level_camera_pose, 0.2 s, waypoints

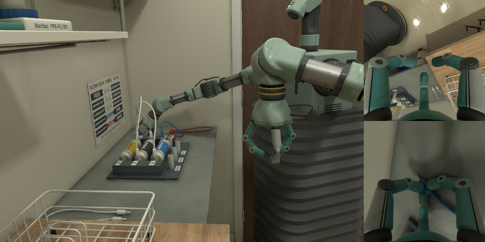R -267 545 1671, -55 81 18, 77 58 -26, 11, tips 0 -11 127, 14 6 131, -13 5 131. L 200 300 694, 0 100 1, -6 1 -100, 32, tips 0 24 133, 21 -13 132, -21 -13 133. Base. Camera 552, -2 27 96, 100 6 0
R433636668445581518577558474011t500500500i500500500m500500500 L550575424500600501494501400032t500500500i500500500m500500500 B500500500

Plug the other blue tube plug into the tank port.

R434636668445581518577558474000t500503500i486494489m514495490
